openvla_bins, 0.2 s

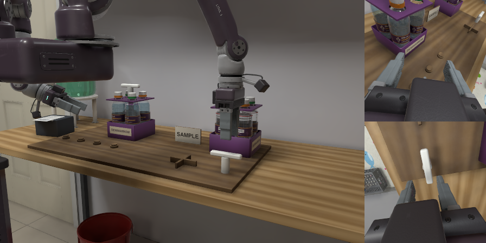R 128 31 789, 0 98 19, 48 -16 86, 44. L -387 -50 1101, 90 41 13, 6 19 -98, 80. Base. Camera 315, 0 -98 -20

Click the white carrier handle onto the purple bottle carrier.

125 142 135 129 128 128 120 128 128 128 128 128 128 217 128 128 128
